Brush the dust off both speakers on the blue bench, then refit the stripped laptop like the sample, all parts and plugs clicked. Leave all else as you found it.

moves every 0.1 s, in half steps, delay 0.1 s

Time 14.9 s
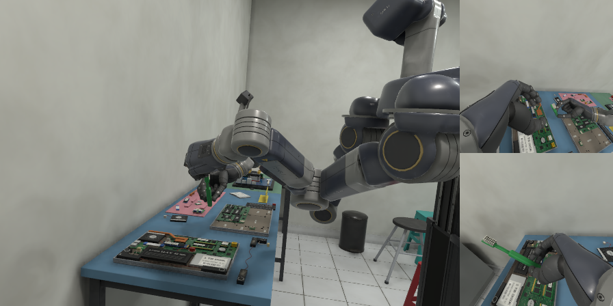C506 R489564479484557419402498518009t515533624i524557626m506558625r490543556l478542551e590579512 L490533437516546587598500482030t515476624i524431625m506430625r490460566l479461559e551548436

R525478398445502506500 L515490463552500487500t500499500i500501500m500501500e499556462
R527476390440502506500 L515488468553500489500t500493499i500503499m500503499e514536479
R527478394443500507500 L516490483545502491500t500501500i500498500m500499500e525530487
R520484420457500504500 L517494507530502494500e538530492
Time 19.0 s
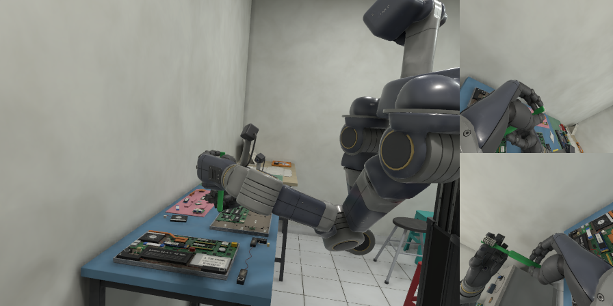C506 R497556448481500402402505519009t515533624i524557626m506558625r490543556l478542551e603587480 L496529441518493598598499482009t515466624i524443626m506442625r490460565l479461559e569564429

Lr500500497
Lt503469486i496517493m499514493r500500497l501499497
Lr500500497
Lr500500497l500500498
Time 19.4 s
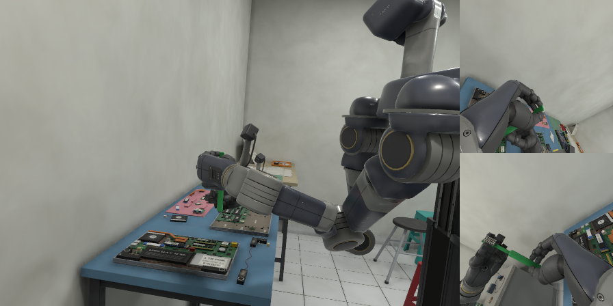C506 R497556448481500402402505519009t515533624i523557626m506558625r490543556l478542551e603587480 L496529441518493598598499482007t515465624i523443626m505443625r490460561l479461556e569564429

Lr500499497l500500498
hold
Rt501508498i499496498m500498499 Lr500499498l500499498
Rt501500500i500499500m500499500
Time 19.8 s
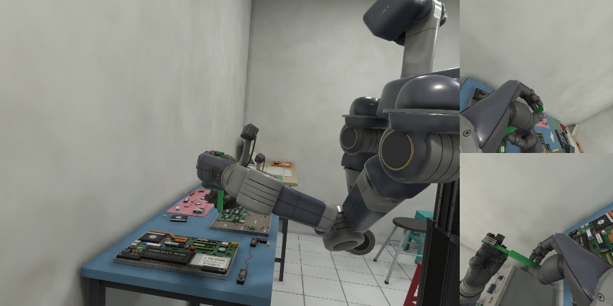C506 R497556448481500402402505519009t515533624i523557626m506558625r490543556l478542551e603587480 L496529441518493598598499482007t515465624i523443626m506443625r490460558l479460553e569564429

Rt500498500i500502500m500501500
Rt500497500i500503500m500503500 Lr499499499l500499499
Rt500497500i500504500m500504500
Rt500494500i500509500m500507500r500499502l500499501
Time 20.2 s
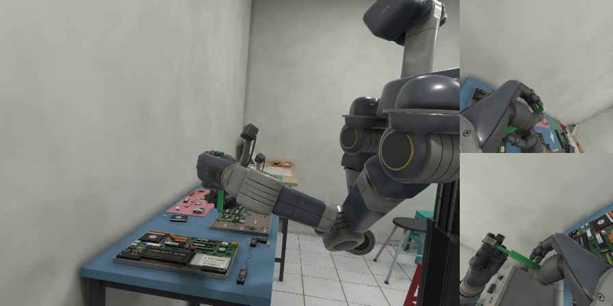C506 R497555448481500402402505519014t514530624i523558626m506559625r490543556l478542551e603587480 L496529441518493598598499482007t515465624i523443626m506443625r490459557l479459552e569564429

Rt500497500m500506500r500496503l500500503 Lr500498499l500499499
Rr500499505l500499504
Rt501500500m500502500r500499504
Rr499501505l501498505
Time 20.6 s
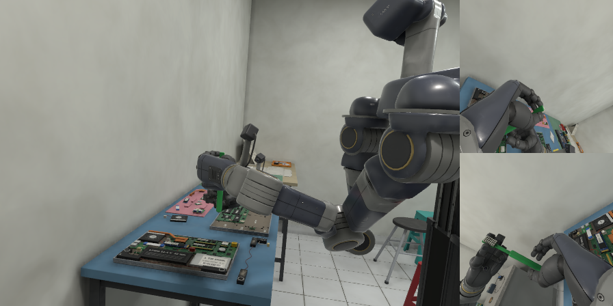C506 R497555448481500402402505519025t514526624i524567626m506566625r490540559l478541554e603587480 L496529441518494598598499482007t514465624i523443626m506443625r490457556l478458551e569564429

Rr500499505l501498503
Rr500499504l501499503
Rr500500502
Rr500500501l500500501
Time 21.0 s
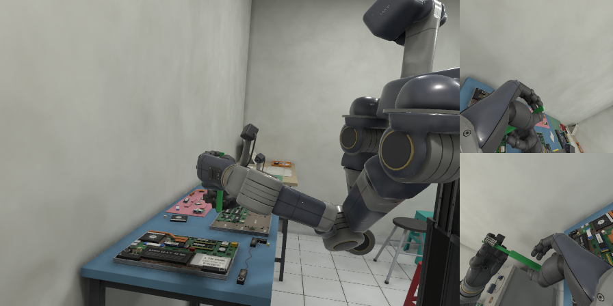C506 R497555448481500402402505519026t515526624i524567626m506567625r490540565l479539558e603587480 L496529441518494598598499482007t514465624i523443626m506443625r490457556l478458551e569564429

Rl500500501
R505498509 L499500489
R509498527 L496500470
R511500535 L494502462e472518476
R507500528 L496502466e480522470
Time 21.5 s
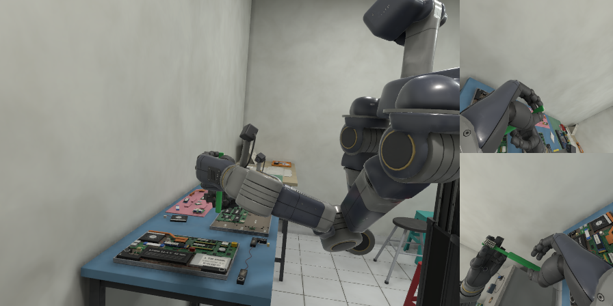C506 R498555451481500402402505519026t515526624i524567626m506567625r490540566l478539559e603587480 L495529438518494598598499482007t514465624i523443626m506443625r490457556l478458551e567565428

R504498516 L498500479e487514479
R504498507
hold
hold
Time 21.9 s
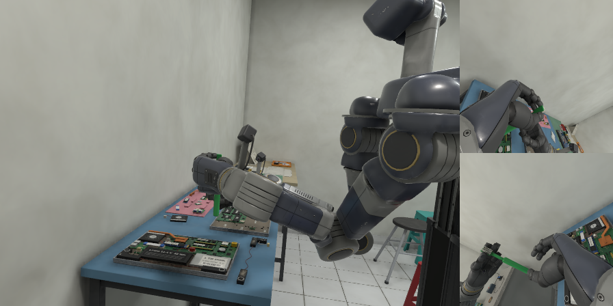C506 R498555455481500402402505519026t515526624i524567626m506567625r490540566l478539559e602587480 L494529434518494598598499482007t514465624i523443626m506443625r490457556l478458551e564568424

hold
Rt504502500i501504500m500501501
Rt528515497i502519501m501514504r500499505l500500501
Rt547534485i503549492m500540503r498509535l500499513
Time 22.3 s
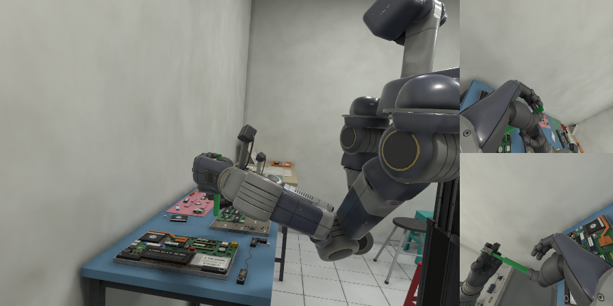C506 R498555455481500402402505519027t518527624i524570626m506568626r490540566l478539560e602587480 L494529434518493598598499482007t514465624i523443626m506443625r490457556l478458551e564568424

Rt546551468i502561479m499568489r494551554l493522540 L504500498
Rt520558457i501549475m498563480r493595531l483565537
Rt493548463i500525482m498543475r495589501l479578513
Rt487527479i500511491m499519484r498551482l486559488
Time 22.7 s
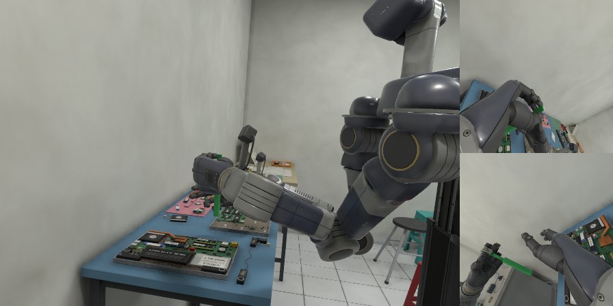C506 R498555455481500402402505519037t570585588i527634606m505640615r483609620l467579605e602587480 L494529434518493598598499482007t514465624i523443626m506443625r490457556l478458551e564568424

Rt495508493i500502499m499506494r500513491l496523486 Lt505470486
Rt498496506i501495505m500482512r500494504l500504496
Rt493488514i502486512m500424519r503447516l504478513
Rt483483517i502475517m501394483r506407490l513435508
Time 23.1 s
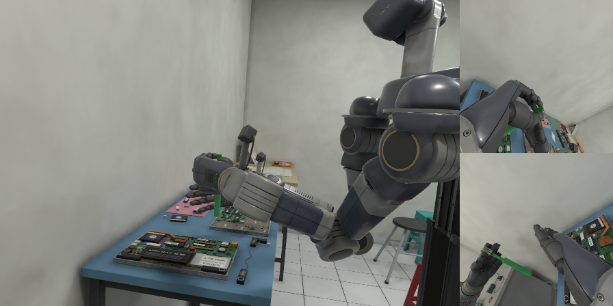C506 R498555455481500402402505519023t559599579i527636605m504639614r483632609l459617591e602587480 L494529434518493598598499482007t515465624i523443626m506443625r490457556l478458551e564568424

Rt476481512i501479513m501416447r507414450l518422475
Rt482487508r503456440l512446453
Rt490495501i500493503l507483458
Rt498498500m500499493r500501488l503501482
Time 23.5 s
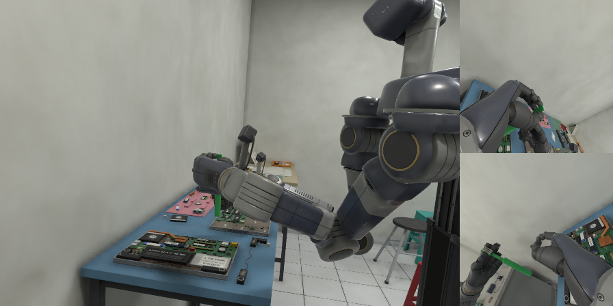C506 R498555455481500402402505519000t534580595i529613620m505539571r490537565l477536565e602587480 L494529434518494598598499482007t515465624i523443626m506443625r490457556l478458551e564568424

Rt500499500m500501494
Rt500498500l501501498 B498502500
Rl500500499 B493508500
B485518500
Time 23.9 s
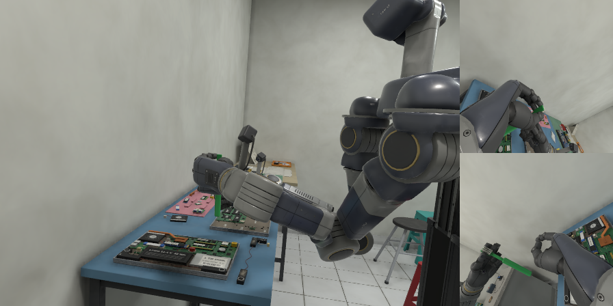C506 R498556455481500402402506519000t533579595i529610621m505540564r490537559l478538555e603587480 L495529434518494598598499482007t515465624i523443626m506443625r490457556l478458551e564568423

L506496490501500502500 B477527500
L506496486 B471535501
B466541501
B462545500
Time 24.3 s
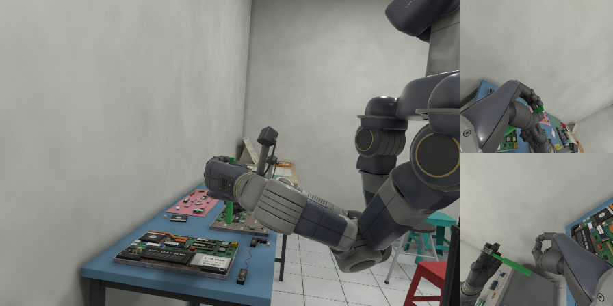C506 R507555440481500402402505519000t533578595i529610621m505540564r490537559l478537554e610587467 L503529418518494598598500482007t515465624i523443626m506443625r490457556l478458551e571568411

B460548500
Lt504470487i497518492 B459548501
B460547501
B462545500
